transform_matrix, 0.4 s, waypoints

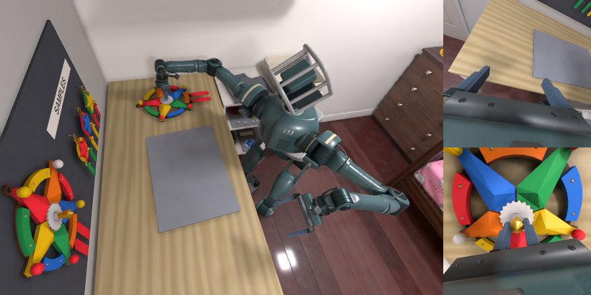R 275 -705 59, 0 0 -100, 30 95 0, 27. L 413 294 213, 63 -45 -64, -49 -86 13, 110. Base. Camera 834 329 1077, -43 -40 -81, -73 68 5
right matrix: -0.954 0.300 -0.002 0.275 0.300 0.954 -0.003 -0.705 0.002 -0.003 -1.000 0.059; gripper: 0.027
left matrix: 0.609 -0.489 0.625 0.413 -0.234 -0.863 -0.447 0.294 0.758 0.125 -0.640 0.213; gripper: 0.110
base: 0.000 0.000 0.000

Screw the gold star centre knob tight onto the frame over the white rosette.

right matrix: -0.964 -0.264 -0.009 0.274 -0.264 0.964 0.001 -0.705 0.008 0.003 -1.000 0.059; gripper: 0.042
left matrix: 0.609 -0.488 0.625 0.413 -0.235 -0.864 -0.446 0.294 0.758 0.125 -0.640 0.213
